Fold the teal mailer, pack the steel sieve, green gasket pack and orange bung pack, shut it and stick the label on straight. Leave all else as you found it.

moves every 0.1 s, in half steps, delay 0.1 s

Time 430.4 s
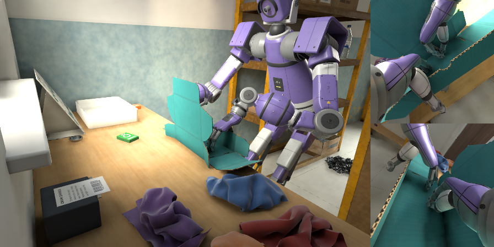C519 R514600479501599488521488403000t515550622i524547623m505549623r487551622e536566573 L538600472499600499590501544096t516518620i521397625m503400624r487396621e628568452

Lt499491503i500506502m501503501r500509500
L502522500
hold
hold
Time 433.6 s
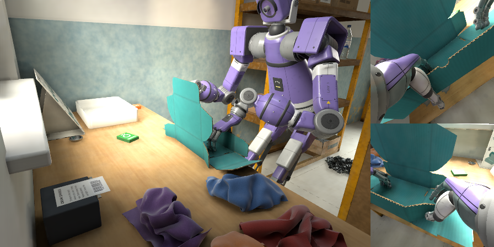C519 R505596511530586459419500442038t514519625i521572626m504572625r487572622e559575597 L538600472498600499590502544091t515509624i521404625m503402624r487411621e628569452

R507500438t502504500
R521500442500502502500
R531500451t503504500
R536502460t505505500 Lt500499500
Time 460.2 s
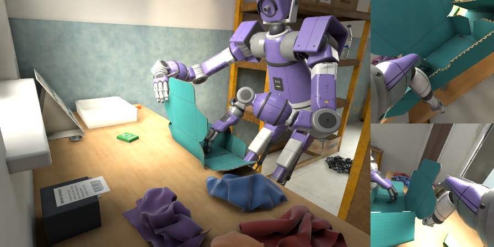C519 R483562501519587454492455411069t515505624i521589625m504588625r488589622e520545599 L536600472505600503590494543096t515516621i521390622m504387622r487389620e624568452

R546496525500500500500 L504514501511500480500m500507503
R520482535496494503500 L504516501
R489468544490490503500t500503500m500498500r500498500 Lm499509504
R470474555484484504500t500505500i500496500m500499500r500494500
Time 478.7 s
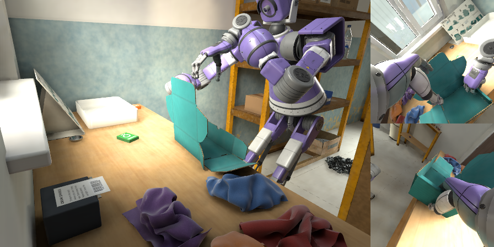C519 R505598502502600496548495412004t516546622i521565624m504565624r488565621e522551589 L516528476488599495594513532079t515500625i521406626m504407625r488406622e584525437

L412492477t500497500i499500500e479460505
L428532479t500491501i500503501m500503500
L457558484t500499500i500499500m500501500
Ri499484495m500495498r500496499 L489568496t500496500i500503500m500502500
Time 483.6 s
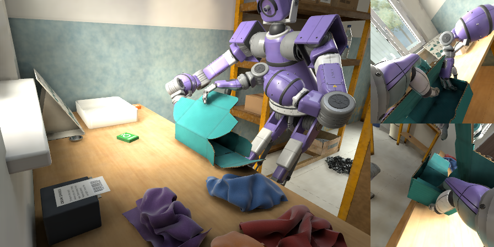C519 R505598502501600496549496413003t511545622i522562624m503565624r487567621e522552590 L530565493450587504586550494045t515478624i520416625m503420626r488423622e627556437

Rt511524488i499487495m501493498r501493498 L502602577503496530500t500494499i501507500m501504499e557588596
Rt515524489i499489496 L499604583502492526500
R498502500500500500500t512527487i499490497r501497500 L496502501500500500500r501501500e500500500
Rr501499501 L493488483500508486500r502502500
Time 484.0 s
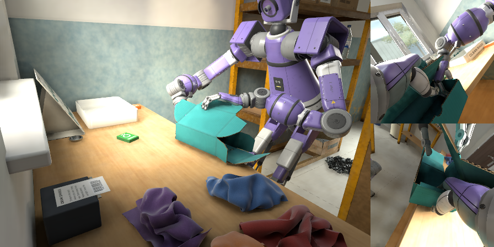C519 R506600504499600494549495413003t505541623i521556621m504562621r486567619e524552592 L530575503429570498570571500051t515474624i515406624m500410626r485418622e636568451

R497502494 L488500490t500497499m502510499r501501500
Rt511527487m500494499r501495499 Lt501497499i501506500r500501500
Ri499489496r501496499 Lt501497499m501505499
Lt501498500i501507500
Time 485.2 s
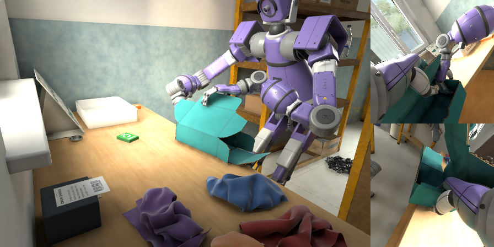C519 R505600503500600495549495413003t506543623i521558623m505563623r488569621e523552591 L530564500451587500587549502041t516471622i519412625m503419625r487422622e618562446

L474432488499512496500t499521502i501490501m500489500r500488500
L472424492500524500500t499520502i502490501m501492500
L476416502500532502500t500509501i501502500m501503500r500501500e459436456
L488406514500534502500t500506500i501502500m501502500r500499500e454430461
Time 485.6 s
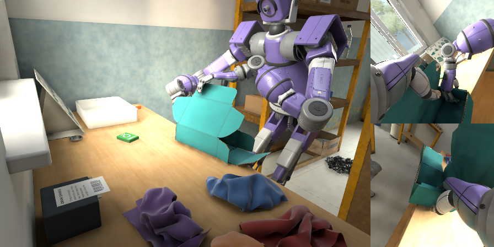C519 R505600503500600495549496413003t506543623i521558623m505563623r488569621e523552590 L525549499453588505588548492071t515491625i520401626m504409625r487410622e608552439

L502404526502530502500i500503500m500501500e448436476
L506434523502518502500i500501500r500498500e462460490
L504472512i500503500
Rt510526489m500493498 Li500504500
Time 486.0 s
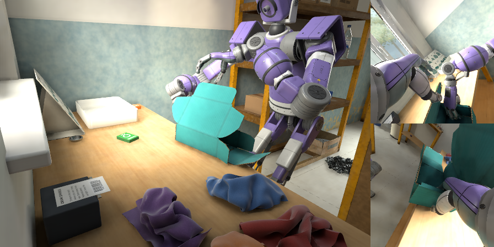C519 R505600503500600495549496413003t506543623i521558623m505563623r488569621e523552590 L525532503453587514584549477071t515495625i521406626m504411626r487411622e600543435

L500502500i500504500
Lt500499500i500500499m500502500r500501500
R500500500500506500500 L502498512497504492500t500497500i500504500m500503500r500503500
R502500500500512500500 L506498527494508485500t500496500i500504500m500505500r500505500
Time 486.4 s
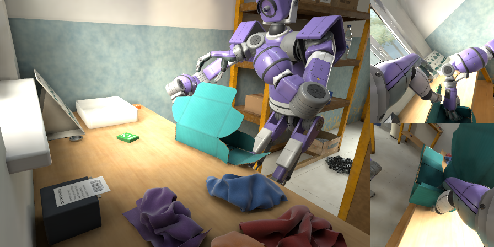C519 R505600503500600495548496412003t506543623i521558623m505563623r488569621e523552591 L525532504455588514585547475068t515494625i521410625m504413626r487412622e598542436

R504500501500514500500 L507496533493510483500t500496500i500506500m500505500r500505500
R504500501500516500500 L509496533493510483500t500496500i500505500m500505500r500505500
R504500499500516500500 L510498527494510487500t500496500i500505500m500505500r500505500
R504500499500516500500 L510500525494508489500t500496500i500505500m500505500r500505500
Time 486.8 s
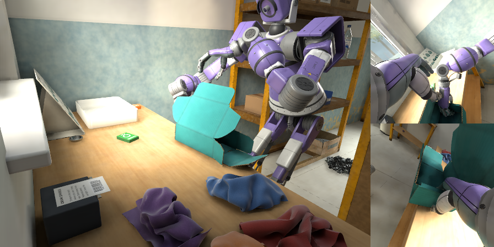C519 R506600503500600496538496407003t506543623i521558623m505563623r488569621e524553593 L527532511467594513588535467056t515489625i521417625m504419626r487418622e589537439

R504500499500516500500 L509500521497506492500t500496500i500505500m500505500r500505500
R502500500500516500500t510525489r500495499 L509500519499506494500t500496500i500505500m500505500r500505500
R502500500500512500500 L510510513t500496500i500505500m500504500r500504500
R502500500500508500500 L510522511500502500500t500496500i500505500m500504500r500505500
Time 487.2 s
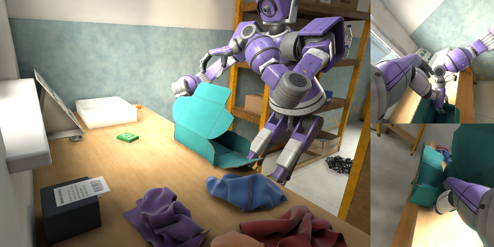C519 R507600503500600496528496404003t506543623i521558623m505563623r488568621e525553595 L529533515472595512588531463045t515484625i521423625m504425626r487424622e586536441

L511556506501500504500t500496500i500505500
R500500500500502500500 L511590504503500508500t500496500i500505500m500503500r500503500
L510606500505500509500t500495500
L508604499506498511500r500502500
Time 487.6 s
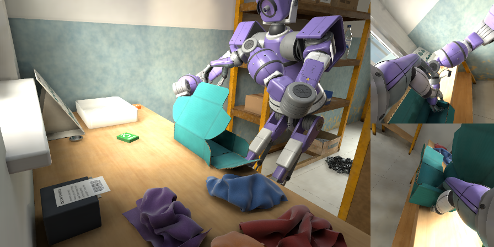C519 R507600503500600496526496403003t506543623i521558623m505563623r488568621e526554596 L531549516468593514586535464036t515480625i521429625m504429626r487428622e598549441

Rt509524489m500492497 L501594496507492517500t500499500m500501500e594560508
L495588493508486523500t500498500i500502500m500502500e598558517
L493580491508482527500i501500500m500501500e598560532
L492576489508478529500
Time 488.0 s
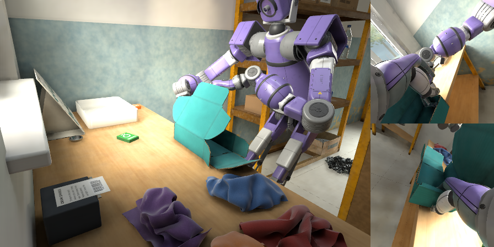C519 R507600503500600496526496404003t506542623i521558623m505563623r488568621e526553596 L530568515452586515582550474031t516477625i521431625m504430626r487430622e619562445

L493566491508476529500i500499500
L493558495506476527500
L494548501504476528500
L493540505504476528500
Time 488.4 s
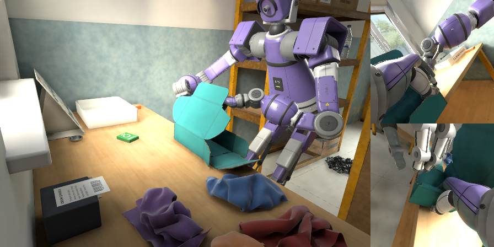C519 R507600503500600496526496404003t506542623i521558623m505563623r488568621e526553596 L528580513434574510573567490031t516476625i521430625m504430626r487430622e637573461

L497528505501484518500
Rt508524490r500495498
L497500496500498502500
hold
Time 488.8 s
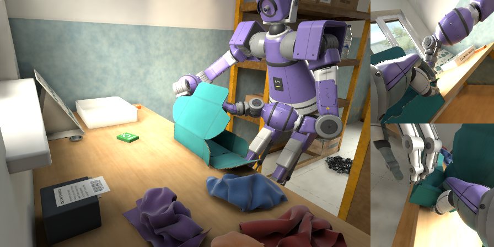C519 R507600503500600496526496404003t506542623i521557623m505563623r488568621e526553596 L527583514427568505568573495031t516476625i521430625m504430626r487430622e643577471

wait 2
L500500500
L498500498500498502500t499496500i500504500m500504500r500504500
L490502498501496504500t500494499i500503500m500502500
L485504494499496506500t500499500i500501500r500502500
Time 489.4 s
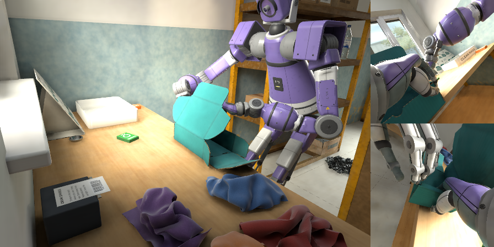C519 R507600503500600496526496404003t506542623i521557623m505562623r487568621e526553596 L527583513427568505568574496028t515474625i521432625m504432626r487432622e643577473

L483502493t500499500i500501500m500501500r500502500
L485500492500500502500t500492498i500505499m500504499
Rt508523490m500492496r500496499 L487498492t500498500i500503500m500503500
L489498492t500494499i500503499m500502499e486498490
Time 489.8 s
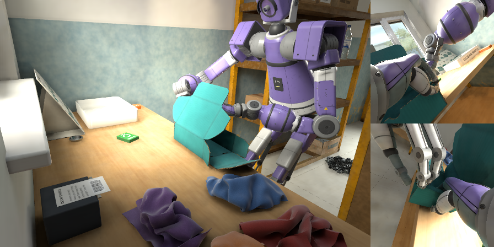C519 R507600503500600496526496404003t506542623i521557623m505562623r487568621e526553596 L523584512425566504566575497019t515469624i521435625m504435625r487434622e641578474

L489498492t500496499i500502499m500501499r500505500e486498488
L489500494t499502500i500499500m500499500r500500499e489500492
L491500495t499504501m500499501r500499500e491500497
Lt499505501i500498501e496500499
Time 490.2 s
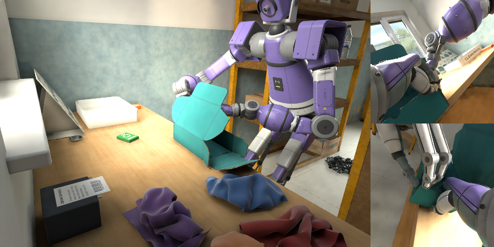C519 R507600503500600496526496403003t506542623i520557623m505562623r487568621e526554596 L521583511425566504566575497018t516468623i521436625m504435625r487436621e639577472

Lt498504501
hold
hold
R500502502 L498504498
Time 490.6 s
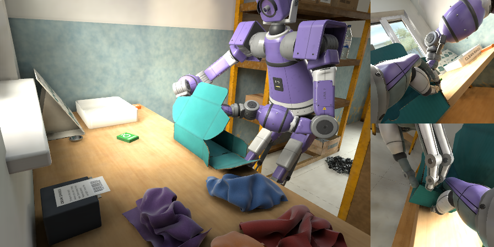C519 R507600503500600496526496403003t506542623i520557623m505562623r487568621e526554596 L521583510425566504566575497023t516473625i521435625m504435625r487435622e639577472

R500504502 L498508498t498500500
R500506500 L498512500t498499500
R500506500 L498512500
L498512500t498498500
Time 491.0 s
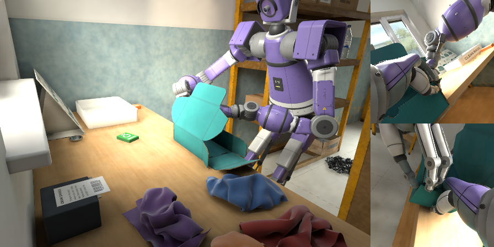C519 R507600503500600496526496403003t506542623i521557623m505562623r487567621e526554596 L521585510425566504565576497023t515473625i521435625m504434626r487435622e639578473

L498516500
L498516500m500503500
L496516499
Lm500505499
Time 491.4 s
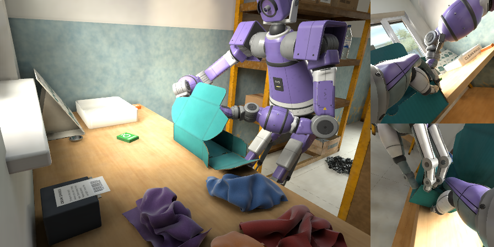C519 R507600503500600495526496403003t506542623i520557623m505562623r487567621e526554596 L521585510424565504564576496023t515471625i521435625m504432626r487435622e640578475

Lm500506499
Lm500507499
hold
L496514499t499499499m500508499
Lm501509499
Rt508521491i500492497
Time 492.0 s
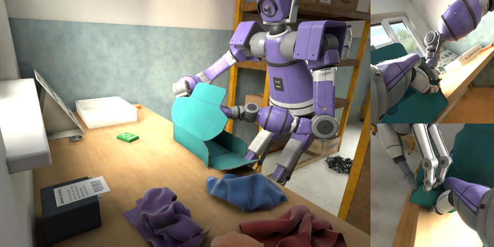C519 R507600503500600495526496403003t506542623i520557623m505562623r487567621e526554596 L521585510424564504564576496023t515472625i521435625m504432625r487435622e641578475

R500506502500500502500t508518494i500495499m500494497r500497499 L498520498t500498499m500505499r500502500
Rt508515495i500497499m500495497 L498524498t500494499i500503499m500503499r500504500
R500508502t508514496i500499500m500496498r500498499 L497528496t501492499
Rt508512496m500497499 L497528496t501494499i500503499
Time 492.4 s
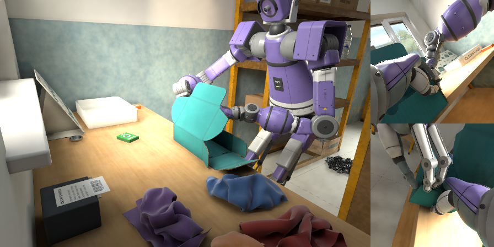C519 R507600503499600495526495403004t506541623i521557623m505562623r487568621e526554596 L521586510423564504564577496021t515469624i521436625m504429625r487437622e642578476

Rt508511497i500500501 L495526497
Rm500497499r500498500
Rt507510497i500501501r500499500 L495524497
Rm500498499
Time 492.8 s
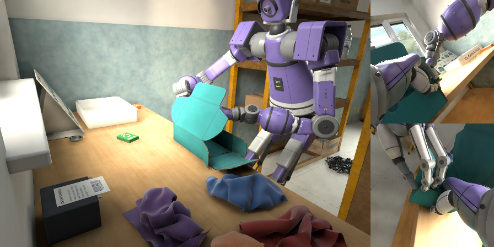C519 R507600503499600495526495403004t507541623i521557623m505563623r487568621e526554596 L522587510423564504563577496020t516466623i521435625m504427625r487439622e642578477

Rr500498499
R502510500t507509498 L493524497
hold
Ri500502501
Rr500499500
hold
Rt507512496i500500501m500497499r500498500 L493522497
Rt507521491i500495498m500494497r500496499 L498512500
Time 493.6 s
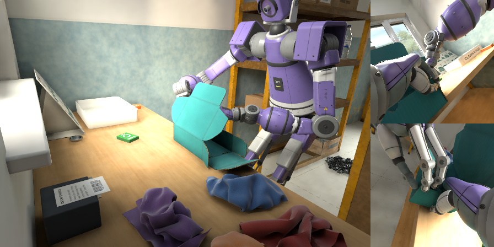C519 R507600503499600495526495403005t507541624i521557623m505563623r487568621e526554596 L522587510423563503563577496020t516466623i521434625m504427625r487439622e642578477

Rt508527488i500491497m500492497r500495499 L500498502
Rt508527488 L502482500501498496500t500501500i500502500m500507499r500499500
Rt508527488m500492497 L507466495502496502500t499506501i500499500m500505499r500496500e500496484
Ri499491497 L519452481502488514500t499509502i500496501m500501500r500494500e531500518
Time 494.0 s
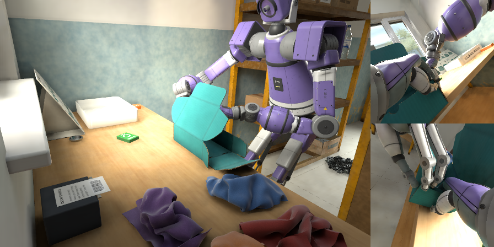C519 R506600503499600495526495403003t507542623i522557623m504562623r487567621e526554596 L522584510424565503565576497015t516465623i521437625m504433625r487438622e642578474

Rr500495498 L527450464500478524500m500499500r500494500e558502562
L511458450498472527500i500497500m500499500r500497500e546506586
L487468441497470523500t500502500i500499500
R500510502 L469474442498476514500e480508540
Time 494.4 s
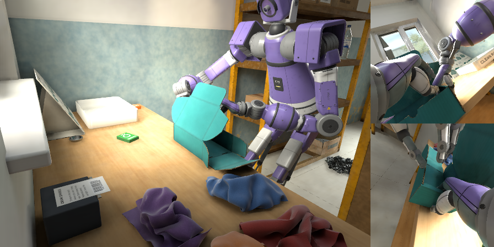C519 R507600503499600495526495403003t506542623i521557623m504562623r487567621e526554596 L525574501415552489551586506025t515473625i521433625m504433625r487432622e649579488

L462474449499484508500e461506498
L458470462500492502500e452506479
L457470472501496496500e448502467
L453464473502498488500e434496439
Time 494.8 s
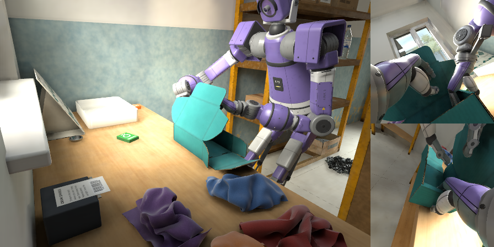C519 R507600503499600495526495403003t507542623i521557623m504562623r487567621e526554596 L517568491414548481546588511026t515474625i521433625m504433625r487432622e639580485

Rt507526488m500492496r501496499 L451464471505500477500
L447470468507500469500
L444482466507500467500r500499500
L436492463507502467500
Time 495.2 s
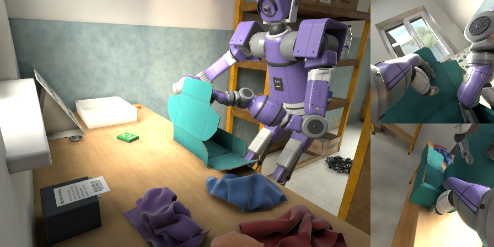C519 R507600503499600495526495403003t506542623i521557623m504562623r487567621e526554596 L506561484424563482561578515026t515474625i521433625m504432625r487433622e621576469

L431498462507502469500
L442498466506500475500e426460463
L462498477504500483500r500498500
L480500487503500491500
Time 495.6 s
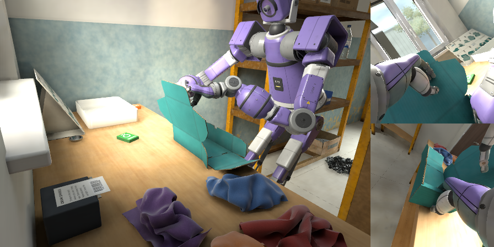C519 R507600503500600495526495403003t506542623i521557623m504562623r487567621e526554596 L494561477438577485575563518026t515474625i521433625m504432625r488433621e606568461

hold
L516498510500500502500r500498501
Rt506526489 L538494526499500504500r500498501
L558496538499500504500
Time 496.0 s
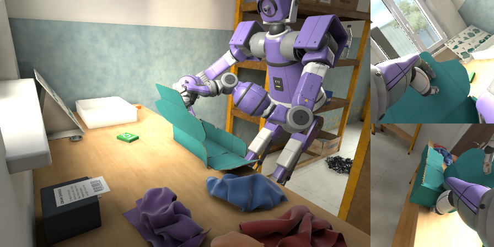C519 R507600503500600495526495403003t506542623i521557623m504562623r487567621e526554596 L495561478439578486576562518026t515474625i521433625m504432625r488431622e608569462

L573496541t500501500i500499500m500499500r500499500
L578504531500498498500e556520508
L580516520501496494500i500498500m500498500e559514501
L584532505504494485500t500502500e562512499
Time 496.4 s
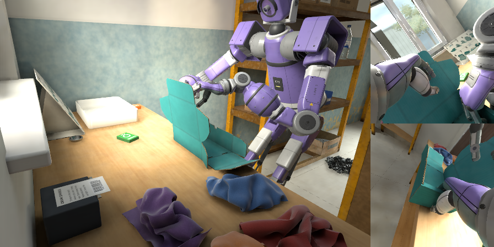C519 R507600503500600495526495403003t506542623i521557623m504562623r487567621e526554596 L511561485439578485576563518028t515475624i521432625m504432625r488430622e620574464

L588544495507492479500
L564534492505494483500
L526514496501498492500
hold
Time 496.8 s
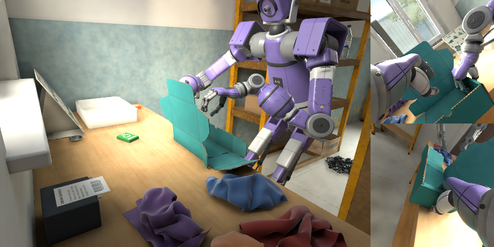C519 R507600503499600495526495403003t506542623i521557623m504562623r487567621e526554596 L526568485448584486581554524031t515476624i521431625m504430625r488430622e630575464

hold
R500506500502498500500t505521491i499492497 L514500484505498493500
R500500498502498498500t502509497i500497499m500497499r500498500 L529500465510496488500
R499486496504498497500t500499500i500501500m500501500r500501500 L534500458510496488500
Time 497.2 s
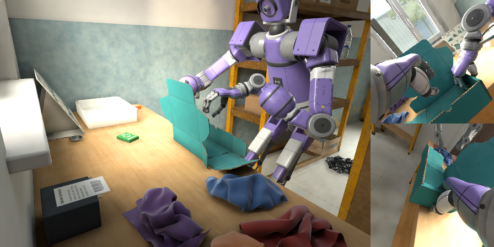C519 R507600503500600495526495404003t506542623i521557623m504562623r487567621e526554595 L529568483452587487583550526031t515476624i521431625m504430625r488430622e631574462

R499466494504498499500t500499500 L533500463510496488500i500499500m500499500r500499500
R499432494504502501500t500499500i500502500m500502500r500502500 L533500463512496488500
R499406494504508501500t500501500i500499500m500499500r500501500 L533500463512496488500e525480464
R503412493504516501500t500499500i500501500m500502500r500502500 L531500465511496490500e525478464
